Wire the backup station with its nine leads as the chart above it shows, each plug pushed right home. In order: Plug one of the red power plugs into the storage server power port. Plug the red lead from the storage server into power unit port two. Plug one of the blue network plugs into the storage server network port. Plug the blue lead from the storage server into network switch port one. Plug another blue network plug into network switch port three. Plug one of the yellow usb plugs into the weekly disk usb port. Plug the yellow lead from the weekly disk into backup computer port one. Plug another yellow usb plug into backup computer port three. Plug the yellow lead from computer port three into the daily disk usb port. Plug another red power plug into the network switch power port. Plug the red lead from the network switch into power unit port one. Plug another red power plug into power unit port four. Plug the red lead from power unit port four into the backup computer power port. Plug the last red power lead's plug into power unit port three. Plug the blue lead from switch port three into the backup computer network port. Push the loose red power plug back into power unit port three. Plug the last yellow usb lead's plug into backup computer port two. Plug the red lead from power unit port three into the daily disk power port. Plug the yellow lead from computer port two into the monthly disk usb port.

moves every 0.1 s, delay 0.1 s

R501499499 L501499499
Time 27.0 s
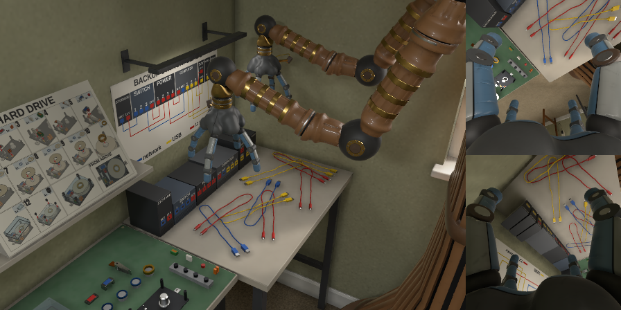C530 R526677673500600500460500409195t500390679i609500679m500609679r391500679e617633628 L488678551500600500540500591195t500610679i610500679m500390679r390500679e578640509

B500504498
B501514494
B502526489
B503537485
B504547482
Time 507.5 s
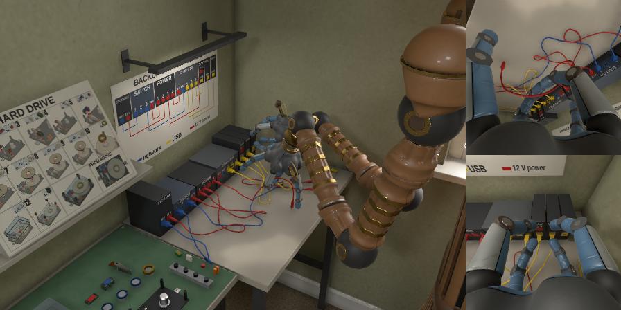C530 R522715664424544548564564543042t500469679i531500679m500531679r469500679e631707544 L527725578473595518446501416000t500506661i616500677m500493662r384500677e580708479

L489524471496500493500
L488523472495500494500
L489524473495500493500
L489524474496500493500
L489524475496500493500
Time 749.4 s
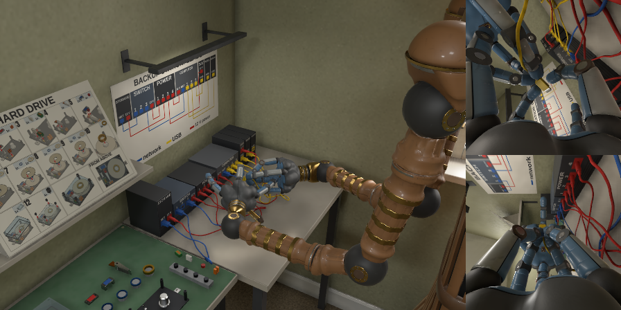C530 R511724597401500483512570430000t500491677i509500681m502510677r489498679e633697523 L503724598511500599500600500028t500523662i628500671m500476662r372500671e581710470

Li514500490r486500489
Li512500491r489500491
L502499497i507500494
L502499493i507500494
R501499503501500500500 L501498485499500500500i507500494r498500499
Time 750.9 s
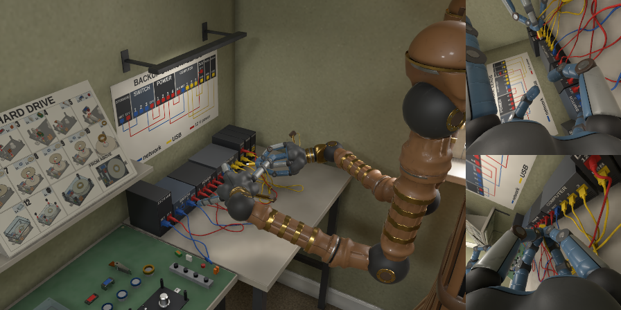C530 R524728634403523509522596484000t500491677i508500680m502510677r490498679e640704537 L497711577493532595564574479029t500525663i645500659m500475663r354500657e597711473

R516503544524507493500e507506516 L497485493495483470500
R515505543523507493500e507506516 L498487493496482470500
R514506542523507493500e507506516 L498488493497480471500
R512509541523507493500e507505517 L497489493498479472500
R510512539522506493500e508505519 L497491493498478472500
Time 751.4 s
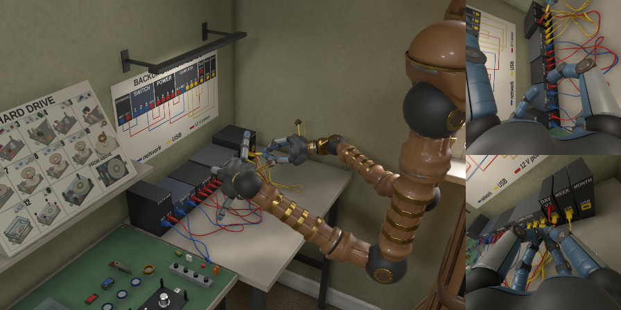C530 R532731660409527532535590524000t500491677i508500680m502510677r490498679e645708546 L495705572483546587597524506029t500525663i645500659m500475663r354500657e595711472

R506516536521506494500 L497492492499476472500
R501520532519506495500 L497494492500474473500
R498520526516505496500 L497495492501473473500
R497518520511504497500 L497496492502472474500
R496515513507503498500 L497497492503472476500
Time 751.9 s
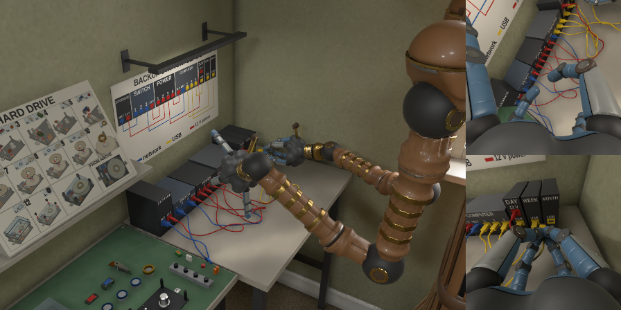C530 R533740679416522549547573549000t500491677i508500680m502510677r490498679e652711561 L492702568472559576581473551029t500525663i645500659m500475663r354500657e592711472

R497510506504502499500 L497498493503474479500
R498506502 L498499494503477482500
L498499495502483487500
L500499497501490493500
L501499499500496497500
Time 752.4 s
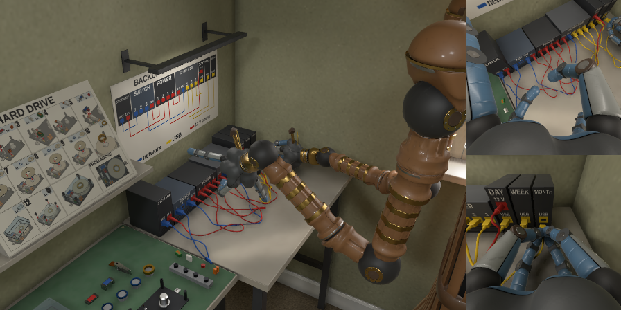C530 R531744682417520552550570552000t500491677i508500680m502509677r490498679e653711565 L490702564463567565540448576029t500525663i645500659m500475663r354500657e590711471

hold
hold
hold
hold
L500499499
R500499498 L500499498
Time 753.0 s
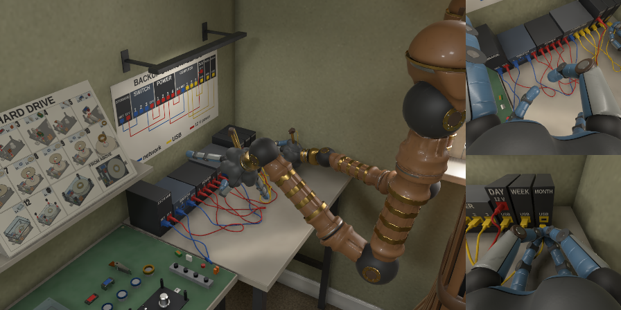C530 R531744682417521552550570552000t500491677i508500680m502509677r490498679e653711565 L490702564463567564538448576029t500525663i645500659m500475663r354500657e589711471

hold
hold
hold
R501496501503500499500
R500494503505501498500
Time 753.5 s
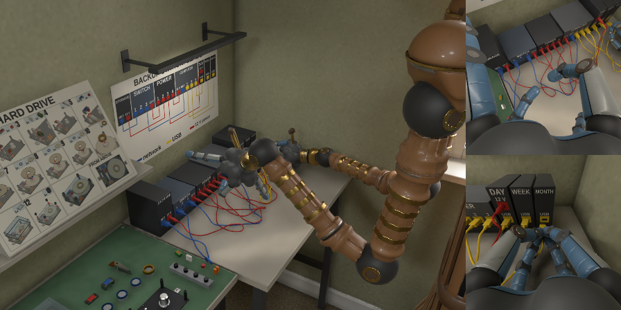C530 R531744682417520552550568553000t500491677i508500680m502509677r490498679e653711565 L490702564463567564538448576029t500525663i645500659m500475663r354500657e589711471

R499495503504501498500
R498496502503501499500
hold
hold
hold
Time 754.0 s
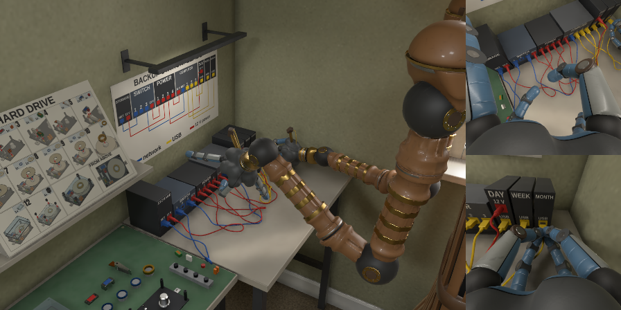C530 R530743683418519554552565555000t500491677i508500680m502509677r490498679e654711566 L490702564463567564538448576029t500525663i645500659m500475663r354500657e589711471

R500499500
R498499502
R497499502
R497500502
R497500502
R496500502
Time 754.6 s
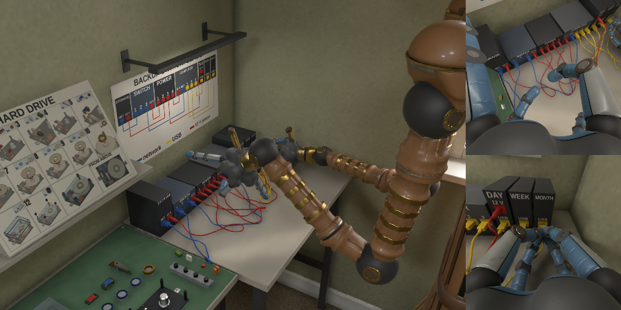C530 R529743684418519554552565555000t500491677i508500680m502509677r490497678e655711569 L490702564463567564538448576029t500525663i645500659m500475663r354500657e589711471

R496500503
R495500504
R494500504
R494500504
R495500504
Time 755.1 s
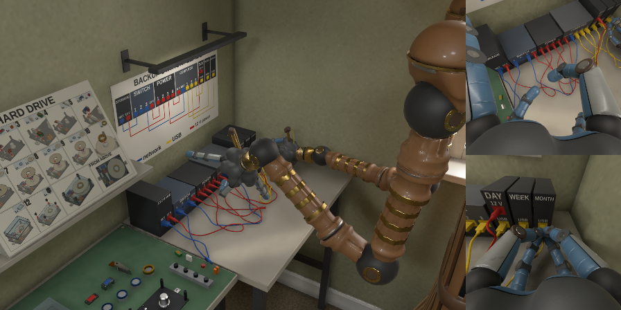C530 R528743685418520554552565555000t500492677i508500680m502510677r490498678e656711573 L490701564463567564538448576029t500525663i645500659m500475663r354500657e589711471

hold
R500500500
hold
hold
R499499500
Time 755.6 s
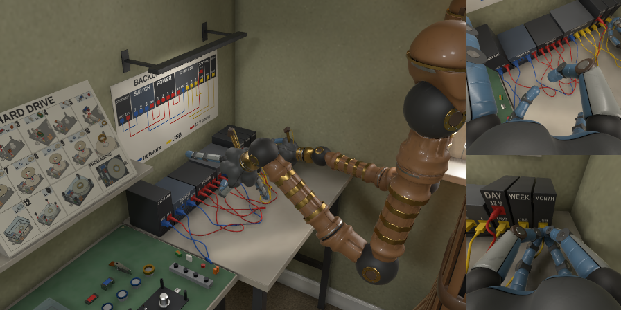C530 R528743685418519554552565555000t500492677i508500680m502510677r490497678e655711571 L490702564463567564538448576029t500525663i645500659m500475663r354500657e589711471

hold
hold
R501499499
hold
hold
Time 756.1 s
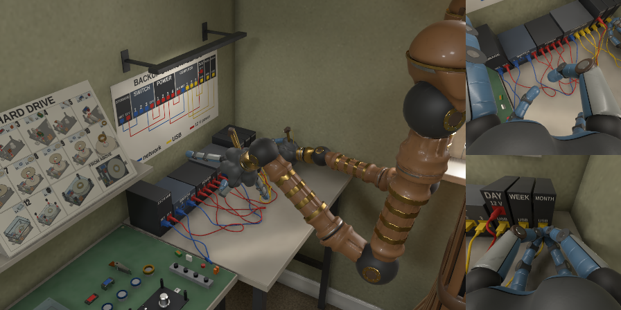C530 R528743685418519555552565555000t500491677i508500680m502509677r490497678e655711571 L490702564463567564538448576029t500525663i645500659m500475663r354500657e589711471

hold
R501499499
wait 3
L500497499t500501500m500499500
Rt500510493i477500483m498481487r521503486 L500495498t500507500m500493500
Rt500499498i494500493m498495495r506503494 L498491495t500511503m500488505
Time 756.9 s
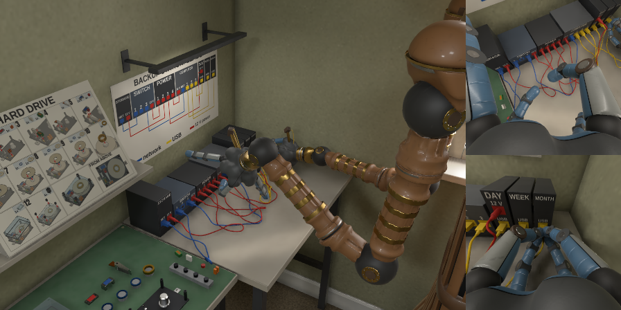C530 R528743685418519554552565555000t500491677i508499680m502510677r490497678e655711571 L490701564463567564538448576032t500526663i645500659m500474663r354500657e588711471

R502499499t500489501i513501500m498509500r492503499 L496488494t500515510m500484512
R503498498t500487503i515501501m498512502r489503501 L495485493t500517515m500485513
R505496497t500488503i515501500m498513502r488503501 L495483491t500514512m500487510
R509492494t500495502i507500500m499508502r490502502 L494483490m500491506
R514487492m500503501r495501501 L493483491t500504502
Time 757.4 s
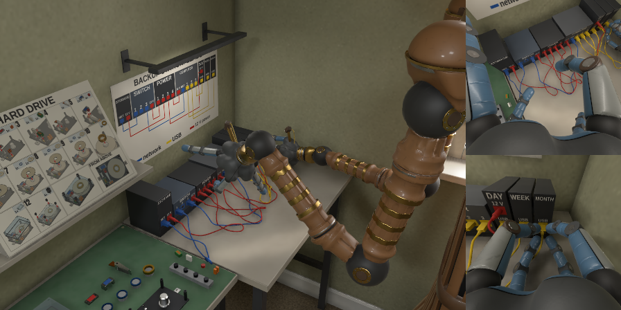C530 R530741684418519554552565555025t500478679i522500678m500522679r478500679e654711566 L487693560463567564538448576075t500548679i645500659m500453677r354500657e580710468

R517481489t500494500i506500500m500506500r494500500 L493483492
R518475488499500500500t500497500i503500500m500502500r499499500 L494483492
R518469486497500497500t500492500i508500500m500507500r494499500 L494482491
R518466485494500494500t500489500i511500500m500511500r490499500e478491468 L494482492
R515464484491499492500t500487500i513500500m500514500r487500500e476490475 L494483492
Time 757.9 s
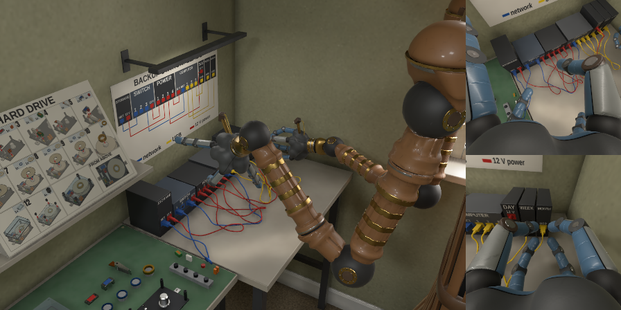C530 R539727676419526553555565552040t500470679i530500678m500529679r471500679e645708547 L483683556463567564538448576079t500550679i645500659m500451679r354500657e570707465

R511463483490499490500t500499500i501500501m500502500r499500500 L495483492
R508464480490500490500t500499500i502500501m500503500r497500500 L495485493
R505466478491501490500t500495500i506500500m500506500r494500500 L496487495
R503469479494500492500t500487500i513500500m500513500r486500500 L498490496
R502474481496500494500t500483500i518500500m500517500r483500500 L499494497
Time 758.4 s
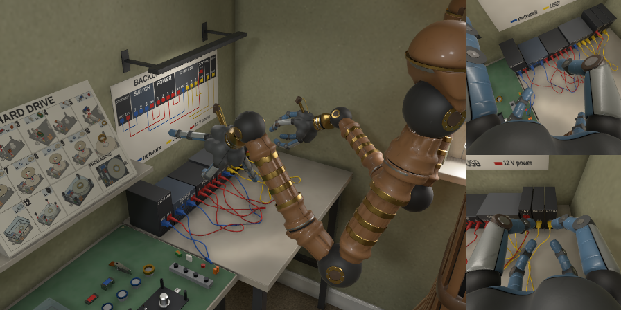C530 R543709664426548547566562542062t500459679i540500679m500540679r460500679e636704540 L479676552463567564538448576079t500550679i645500659m500451679r354500657e562704463

R501482486497500496500t500486500i515500500m500514500r486500500 L500497499e494498496
R500489492498500497500r491500500 L501498500
R500494496e495499501
hold
hold
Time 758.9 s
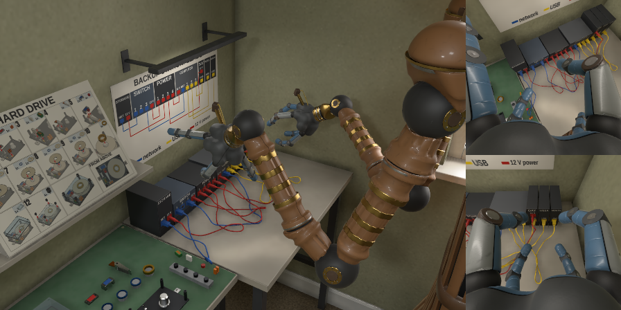C530 R543704660428553545569560540090t500445679i555500679m500554679r446500679e633703538 L479675552463567564538448576079t500550679i645500659m500451679r354500657e560704462

hold
hold
hold
hold
R501500501
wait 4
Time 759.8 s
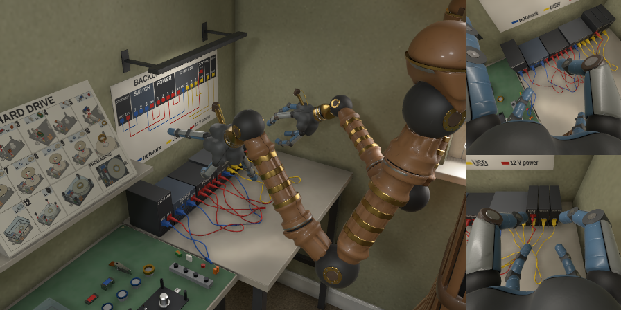C530 R543704660428553545569560540090t500445679i555500679m500554679r446500679e633703539 L479675552463567564538448576079t500550679i645500659m500451679r354500657e560704462

hold
hold
hold
hold
hold
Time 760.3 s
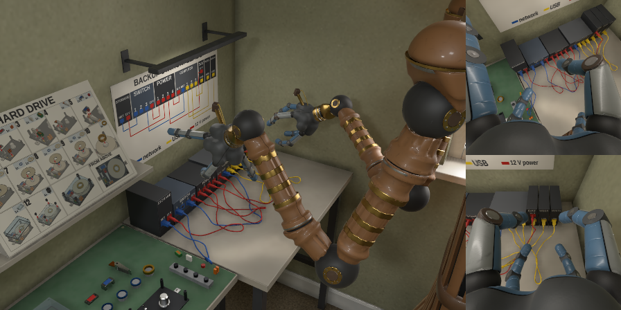C530 R543704660428553545569560540090t500445679i555500679m500554679r446500679e633703539 L479675552463567564538448576079t500550679i645500659m500451679r354500657e560704462

done
